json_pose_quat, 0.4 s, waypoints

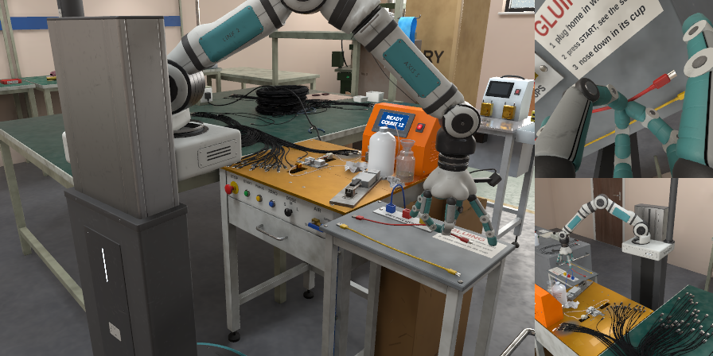R 361 -532 829, 0 0 -100, -99 16 0, 0, tips 0 -7 136, 93 -30 143, 5 7 136, -6 5 136, -95 -31 143. Base. Camera -571 -832 1277, 71 62 -33, 66 -75 -1
{"arm": {"position": [0.361, -0.532, 0.829], "rotation": [0.001, -0.649, 0.761, 0.001], "gripper": 0.000, "thumb": [0.000, -0.007, 0.136], "index": [0.093, -0.030, 0.143], "middle": [0.005, 0.007, 0.136], "ring": [-0.006, 0.005, 0.136], "little": [-0.095, -0.031, 0.143]}, "base": [0.000, 0.000, 0.000]}

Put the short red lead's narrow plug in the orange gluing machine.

{"arm": {"position": [0.362, -0.530, 0.838], "gripper": 0.001, "thumb": [0.000, 0.000, 0.130], "index": [0.090, -0.029, 0.145], "middle": [0.001, 0.001, 0.131], "ring": [0.000, 0.000, 0.131], "little": [-0.090, -0.030, 0.145]}}
